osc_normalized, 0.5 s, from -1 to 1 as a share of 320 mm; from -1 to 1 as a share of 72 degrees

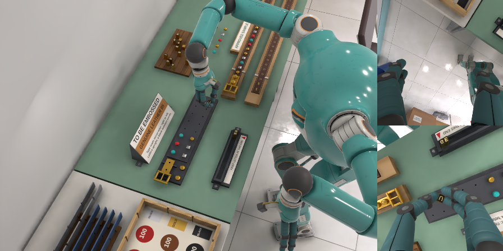R 456 -89 99, -24 15 -96, 72 69 -7, 6, tips 0 -12 145, 12 10 146, -12 12 147. L 330 480 234, 0 0 -100, 0 -100 0, 126, tips 0 75 145, 12 -74 147, -12 -74 147. Base. Camera 634 978 1394, -5 -60 -80, -100 9 0

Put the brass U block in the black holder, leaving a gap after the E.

[-0.125, 0.317, -0.037, 0.278, 0.130, 0.470, 1.00, 0.000, 0.000, 0.000, 0.000, 0.000, 0.000, 0.000, 0.000, 0.000, 0.000, 0.000, 0.000, 0.000, 0.000, 0.000, -1.00, 0.000, 0.000, 0.000, 0.000, 0.000, 0.000, 0.000, 0.000, 0.000, 0.000, 0.000, 0.000]
